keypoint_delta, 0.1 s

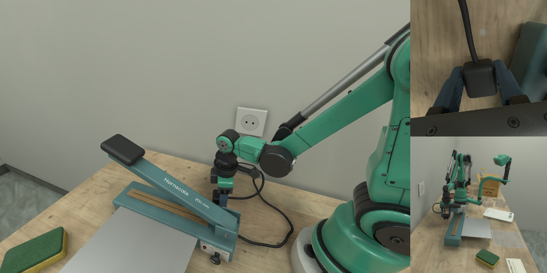R 48 362 283, -1 100 0, -6 0 -100, 35. Camera 409, 0 52 85, 100 0 0

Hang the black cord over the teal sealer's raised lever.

R489481524490501489488499508
